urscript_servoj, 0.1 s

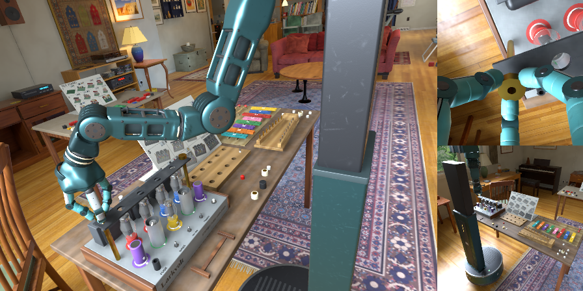R joints -52 20 86 -10 -68 -166, 387 370 221, 0 -1 -100, -78 -62 0, 20, tips 0 -16 152, 16 9 152, -18 10 152. Torso joints 842. Base. Camera -170 627 627, 50 -74 -45, -86 -50 -12
servoj([-0.9152, 0.3574, 1.5072, -0.1688, -1.1897, -2.8938])
rq_move(220)
set_thumb([0.000, -0.016, 0.152])
set_index([0.016, 0.009, 0.152])
set_middle([-0.018, 0.010, 0.152])
set_torso([0.842])
set_base([0.000, 0.000, 0.0000])

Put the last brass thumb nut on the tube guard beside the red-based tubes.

servoj([-0.9154, 0.3578, 1.5077, -0.1691, -1.1910, -2.8938])
rq_move(245)
set_thumb([-0.001, -0.003, 0.145])
set_index([-0.004, 0.003, 0.142])
set_middle([0.002, -0.003, 0.139])
set_base([0.000, 0.000, -0.0001])
